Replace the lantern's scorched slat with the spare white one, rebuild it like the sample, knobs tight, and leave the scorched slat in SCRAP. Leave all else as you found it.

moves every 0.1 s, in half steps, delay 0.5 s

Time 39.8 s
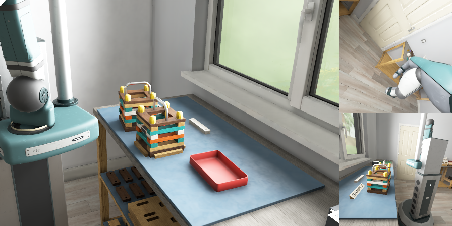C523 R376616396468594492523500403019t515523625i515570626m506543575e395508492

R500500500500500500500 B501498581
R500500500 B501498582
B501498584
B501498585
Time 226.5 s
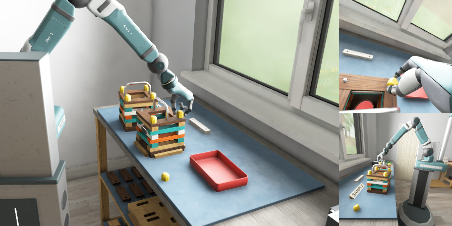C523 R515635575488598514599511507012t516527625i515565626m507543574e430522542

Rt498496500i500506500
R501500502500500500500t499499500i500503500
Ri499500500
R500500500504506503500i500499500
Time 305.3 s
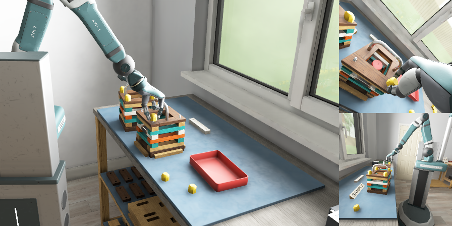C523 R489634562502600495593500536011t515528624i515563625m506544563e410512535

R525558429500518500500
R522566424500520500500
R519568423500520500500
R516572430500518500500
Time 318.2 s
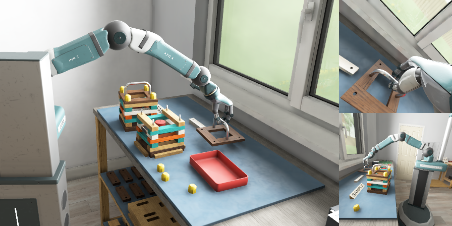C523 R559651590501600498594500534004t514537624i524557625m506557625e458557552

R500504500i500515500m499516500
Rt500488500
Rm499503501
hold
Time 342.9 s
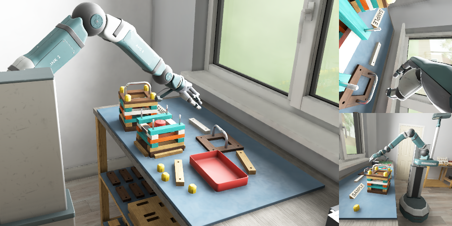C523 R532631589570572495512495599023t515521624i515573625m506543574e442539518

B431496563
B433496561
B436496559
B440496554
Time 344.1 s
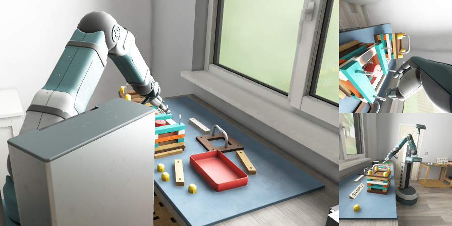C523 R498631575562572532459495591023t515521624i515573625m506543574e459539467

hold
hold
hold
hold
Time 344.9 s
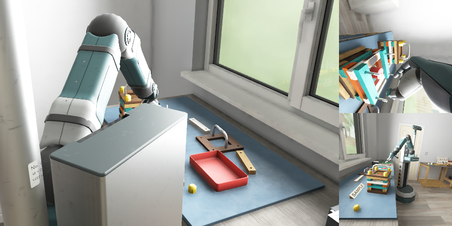C523 R495631570559572537451495587023t515521624i515573625m506543574e466539458

hold
R511506492499504503500t500502500i500498500 B500500500
R523514483497506504500t501507499i501493499m500500499
R523530483499506503500t500502500i500497500m500500501
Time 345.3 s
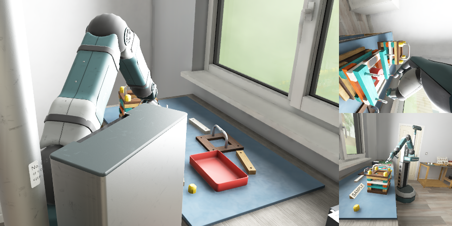C523 R495631570559572538451495587023t515521624i515573625m506543574e466539458

R515546490t501508499i501492499m500500498
R507556496498502501500t500498501i500502501m500500501
R504558498
R502548499
R500536500i499501500
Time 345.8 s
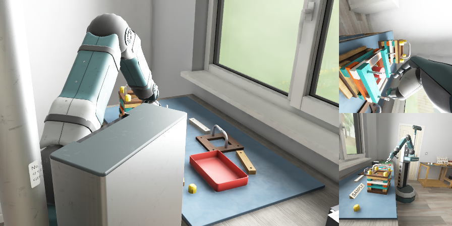C523 R497632569559573536453495588020t515523624i515571625m506543574e467539458

R500520500
hold
R499500498
Rt500506500i500494500
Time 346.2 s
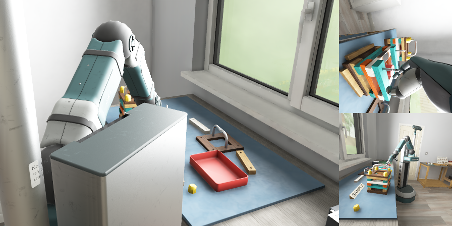C523 R499644567559574534455495589017t515525624i516569626m506543574e469544461

hold
Rt500506500i500493500
R500500500t500502499i500497499
Rt500507498i501491498m500500499
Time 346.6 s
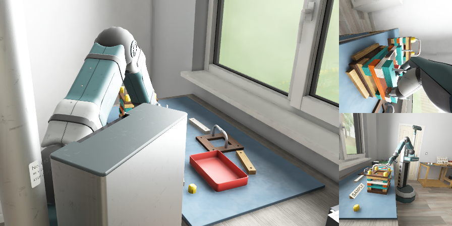C523 R499648567559574534455495589019t515523625i515570626m506543574e469547463

Rt501513496i502486495m500500497
Rt501517495i502484495
Rm500500497
Rt501517495m500500497
Rm500500497
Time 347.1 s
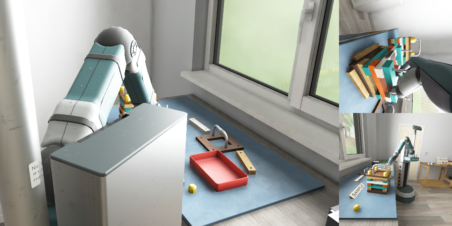C523 R499648567559574534455495589013t515526625i515566626m506543574e469547463

Ri503484495m500500497
hold
Rt501516496m500500497
hold
Rm500500497
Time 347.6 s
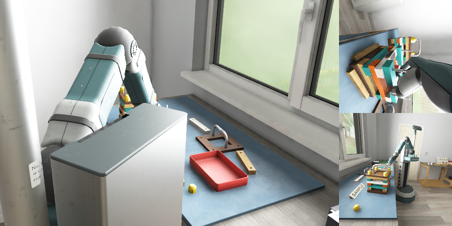C523 R499649567559574534455495589012t515527624i515565625m506544570e469547463

R500496500
R500480500m500501498
R500462500
R500448500
R500444500
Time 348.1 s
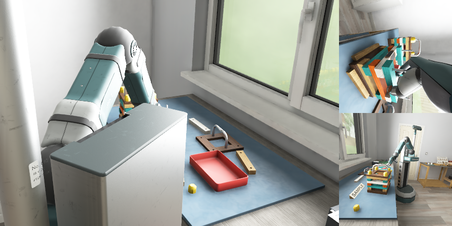C523 R499648567559574534455495589012t515527624i516565625m506544566e469547463

R500442500
R501444497
R514456483500502500500
R530472468500506500500
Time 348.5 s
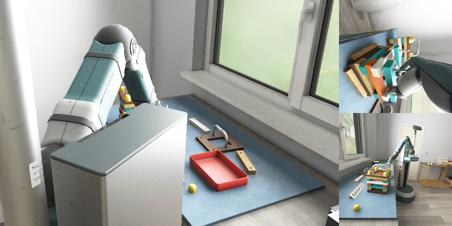C523 R499644567559574534455495589012t515527624i516565625m506544564e469545462

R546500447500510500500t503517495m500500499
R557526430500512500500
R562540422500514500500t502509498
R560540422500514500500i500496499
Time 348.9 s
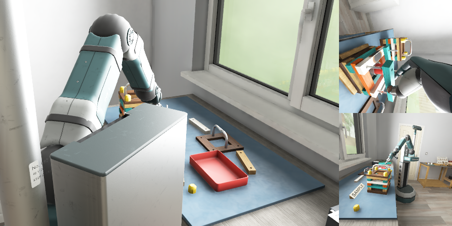C523 R499632567559574534455495589012t515527624i516565625m506545564e468538457

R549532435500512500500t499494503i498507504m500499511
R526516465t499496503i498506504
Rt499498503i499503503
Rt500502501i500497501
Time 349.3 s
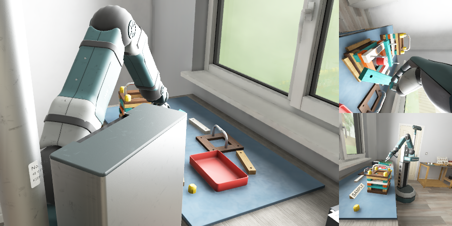C523 R508632556561573531460495592000t516540621i518552622m507545563e470534452

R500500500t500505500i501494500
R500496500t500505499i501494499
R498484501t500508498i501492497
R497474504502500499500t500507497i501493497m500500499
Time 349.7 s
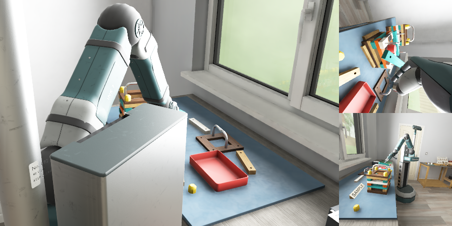C523 R517638544563573526468494594000t515537623i516557625m507543571e474533449

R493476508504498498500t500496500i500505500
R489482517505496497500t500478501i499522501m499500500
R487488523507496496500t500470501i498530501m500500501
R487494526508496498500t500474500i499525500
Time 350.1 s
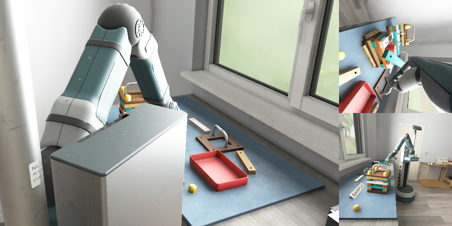C523 R517638544563573526468494594000t515540624i516553626m507544574e474532449

R485496527510496497500m500500501
R482496526509496495500
R482496526509494495500
R482496526507496496500
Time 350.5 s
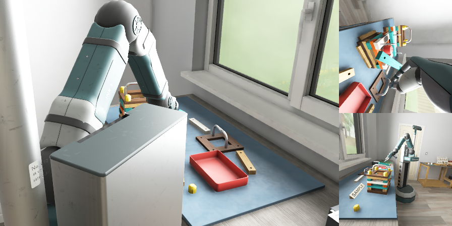C523 R516633546563572528466493594000t515536624i516558626m506544573e473531448

R482496526508496498500
R482496526510496497500
R481496524509496495500
R484496520507496496500
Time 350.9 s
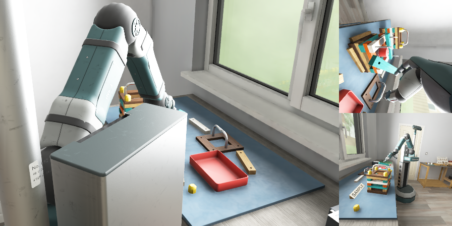C523 R513632551564568535463488592037t515511624i515583626m506544574e472533450

hold
hold
R498500501
hold
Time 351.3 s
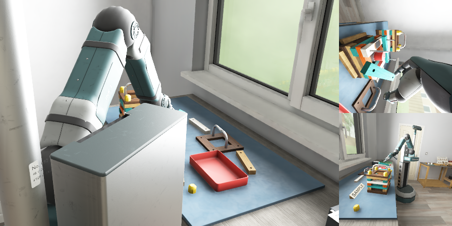C523 R509631557565564541460483590038t515510624i515583626m506544574e471535453

R500504500
R501514502
R500524504
R498530505
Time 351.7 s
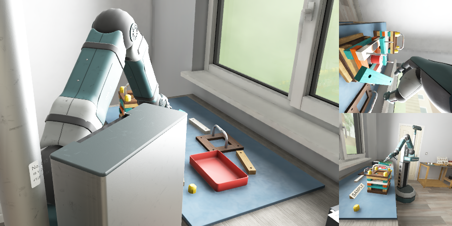C523 R507630560565562544458481589038t515510624i515583626m506544574e470536454

R497530506
R497528506500498500500
R495522507
R490512508
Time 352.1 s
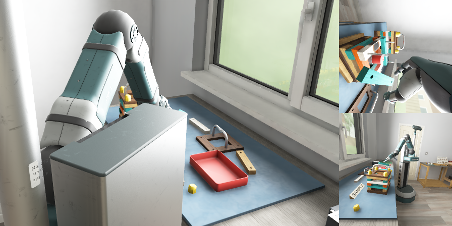C523 R507632560565562544458481589038t515510624i515583626m506544574e471537455

R489502508500498500500
R489500508500498500500
R491500509500498500500
R491498509500498500500
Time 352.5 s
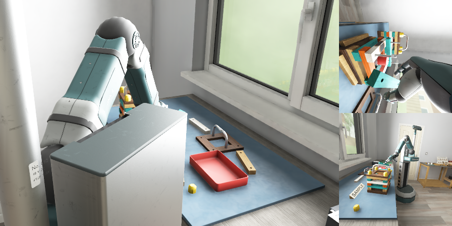C523 R507638562565562544457481588038t515510624i515583626m506544574e471541458

R489498508
R489498508500498500500
R489498508500498500500
R489498508500498500500
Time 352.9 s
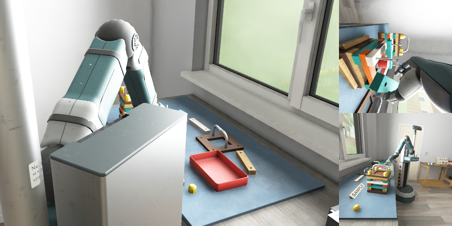C523 R504639564564562545456481588038t515510624i515583626m506544574e471542459

R489498508500498500500
hold
hold
hold
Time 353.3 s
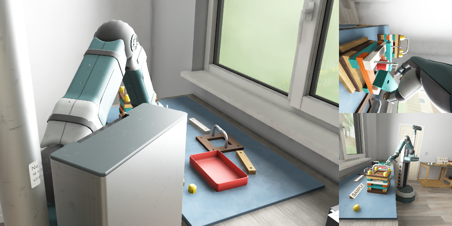C523 R502639566563562546455481587038t515510624i515583626m506544574e470543460

hold
hold
hold
R504502500497496490500t500504500i500498500
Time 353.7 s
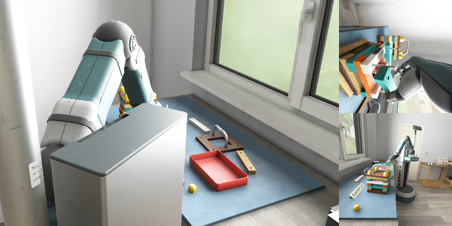C523 R501639567563562547454481587038t515510624i515583626m506544574e469543460

R510504497494492481500t500509500i500493500m500500498
R511504496493492479500t500504500i500498500m500500499
R511504496494492481500t501509499i501492499m500500498
R507502496496496489500t500498500i500501500m500500501
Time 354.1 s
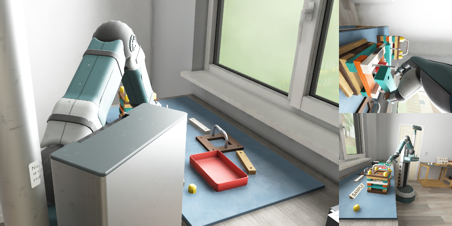C523 R501639567563562547454481587038t515510624i515583626m506544574e469543460

Rt500498500
R500498500499500498500
Rt500504500i500495500
R500500500500500500500i500495500
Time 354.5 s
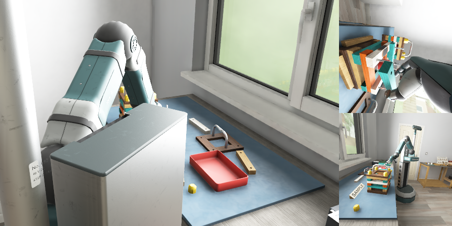C523 R503639567568556548448491585030t515516624i515579626m506544573e469544461

Rt500505500i500494500
Rt500504500i500494500
Rt500504500i500494500
Rt500504500i500494500
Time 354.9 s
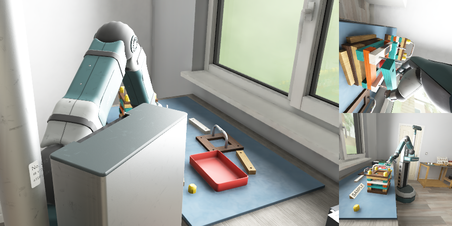C523 R503639566569554548446494584031t515515624i515579626m506544574e470544461

Rt500504500i500494500
Rt500504500i500494500
Rt500504500i500494500
Rt500501500i500497499
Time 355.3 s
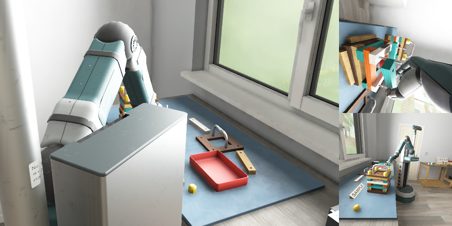C523 R503639566569554548446494584022t515521624i515572626m506544574e470544461

Rt501507498i501492497m500500499
Rt501513497i502487496m500500497
Rt501517495i502485495
Rt501516496m500500497
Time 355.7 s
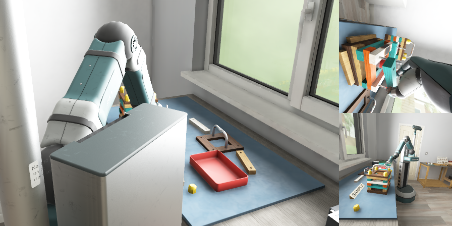C523 R503639566569554548446494584015t515525625i516566626m506544574e470544461

Rt501516496i502485495m500500497
Rm500500497
Rm500500497
hold
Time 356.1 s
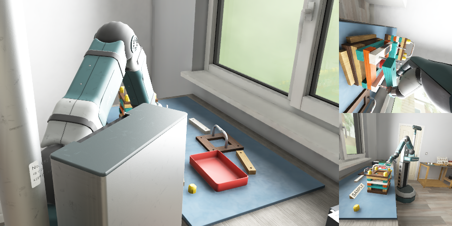C523 R503639566569554548446494584013t515525624i516564625m506544572e470544461

Rm500500497
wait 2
R500492500t502516496m500500497
R500486500
R500482500
R500484500
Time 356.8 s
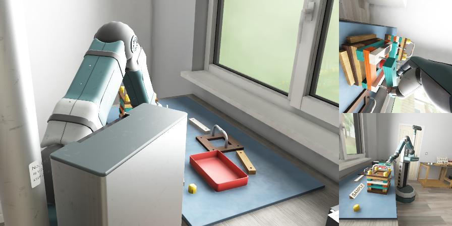C523 R503639566569554548446494584013t515526624i516564625m506544566e470544461

hold
hold
hold
R499478498
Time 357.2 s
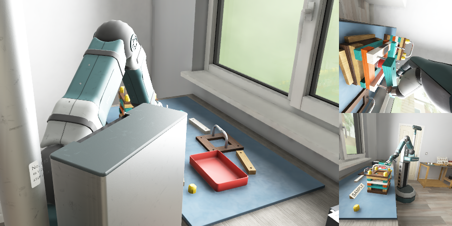C523 R503637566569554548446494584013t515526624i516564625m506544563e470543460

R501460497
R512456484500502500500
R527468469498506501500
R545496448497510504500
